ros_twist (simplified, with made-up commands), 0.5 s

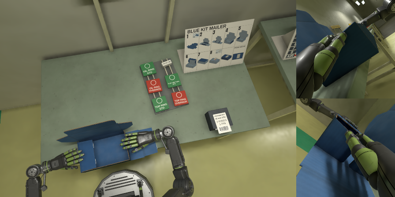R 378 -214 802, -1 56 -83, -1 83 56, 30, tips 55 104 74, 27 143 97, 4 154 102, -16 146 96, -40 128 78. L 362 133 803, 10 -71 -70, -5 70 -71, 29, tips 56 -104 75, 26 -144 96, 4 -152 104, -18 -144 98, -40 -122 85. Base. Camera 252 -264 1945, 33 -7 -94, -21 -98 0

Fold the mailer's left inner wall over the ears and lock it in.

right_twist: {linear: {x: 0.001, y: 0.000, z: -0.007}, angular: {x: -0.02, y: -0.03, z: 0.00}}
right_gripper: {position: 0.030}
right_thumb: {thumb_x: 0.000, thumb_y: 0.000, thumb_z: 0.000}
right_index: {index_x: 0.000, index_y: 0.000, index_z: 0.000}
right_middle: {middle_x: 0.000, middle_y: 0.000, middle_z: 0.000}
right_ring: {ring_x: -0.004, ring_y: -0.003, ring_z: 0.003}
right_little: {little_x: -0.001, little_y: -0.006, little_z: 0.008}
left_twist: {linear: {x: 0.001, y: -0.007, z: 0.036}, angular: {x: -0.13, y: -0.01, z: -0.01}}
left_gripper: {position: 0.009}
left_thumb: {thumb_x: 0.000, thumb_y: 0.000, thumb_z: 0.000}
left_index: {index_x: 0.001, index_y: 0.002, index_z: 0.002}
left_middle: {middle_x: 0.001, middle_y: -0.003, middle_z: -0.004}
left_ring: {ring_x: 0.002, ring_y: -0.002, ring_z: -0.002}
left_little: {little_x: 0.000, little_y: 0.000, little_z: 0.000}
cmd_vel: {linear: {x: 0.000, y: 0.000}, angular: {z: 0.000}}
